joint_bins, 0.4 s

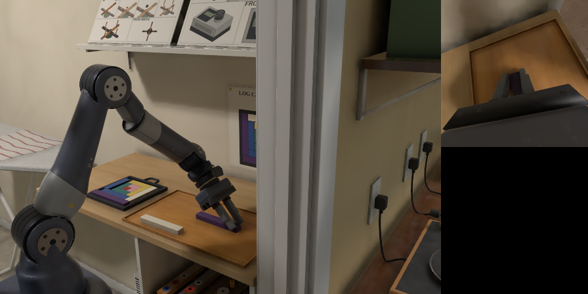R joints 12 37 93 125 -56 115, 479 -241 29, -2 -68 -73, -100 4 -1, 25. Torso joints 438. Base. Camera -360 -835 591, 76 57 -31, 60 -80 -3

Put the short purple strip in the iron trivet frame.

128 123 127 131 125 123 30 128 128 128 128
